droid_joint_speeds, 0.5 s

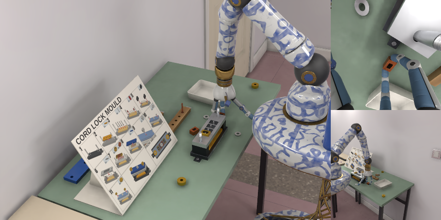R joints -5 41 -18 130 48 16 -57, 394 -67 21, 1 0 -100, 100 2 1, 95, tips 0 -118 121, 21 10 150, -23 11 150. Torso joints 584. Base. Camera -223 1465 1209, 41 -71 -57, -88 -47 -5

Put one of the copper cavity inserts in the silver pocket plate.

[-0.06, -0.05, -0.07, 0.01, -0.04, 0.06, 0.06, 0.44, 0.000, 0.000, 0.000, 0.000, 0.000, 0.000, 0.001, 0.002, 0.001, 0.000, 0.000, 0.000, 0.000]
